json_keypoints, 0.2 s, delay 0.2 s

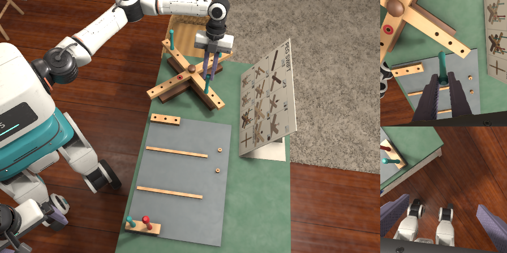R 436 -61 328, 0 0 -100, 0 -100 0, 128. L 265 674 239, 19 -25 -95, 78 63 -1, 17. Base. Camera 766 149 1172, -35 31 -88, 63 78 2
{"right": {"points": [435.9, -60.9, 447.7, 436.2, 13.2, 327.8, 436.1, -134.8, 327.6]}, "left": {"points": [241.5, 703.4, 352.5, 279.1, 685.7, 238.4, 250.0, 662.1, 238.6]}, "base": [0.0, 0.0, 0.000]}

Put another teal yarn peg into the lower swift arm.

{"right": {"points": [436.0, -61.0, 447.7, 436.1, 13.1, 327.7, 436.0, -134.9, 327.6]}, "left": {"points": [251.7, 728.7, 341.4, 283.0, 707.8, 227.1, 268.1, 694.5, 227.1]}}
